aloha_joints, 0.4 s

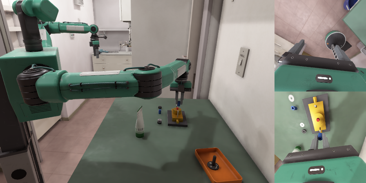R joints 94 28 -95 66 -86 89 -21, 739 -209 1144, 0 -1 -100, 86 -51 0, 15. L joints 12 119 -5 110 120 -87 14, 418 525 1319, 0 0 -100, 0 -100 0, 110. Torso joints 781. Base. Camera 189 -931 1546, 35 86 -36, 92 -38 -1
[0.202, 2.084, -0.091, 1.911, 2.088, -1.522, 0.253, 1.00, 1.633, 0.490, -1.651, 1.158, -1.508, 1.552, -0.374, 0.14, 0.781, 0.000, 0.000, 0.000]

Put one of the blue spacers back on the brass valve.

[0.202, 2.084, -0.091, 1.911, 2.088, -1.522, 0.253, 1.00, 1.601, 0.492, -1.659, 1.162, -1.524, 1.519, -0.372, 0.09, 0.781, 0.000, 0.000, 0.000]
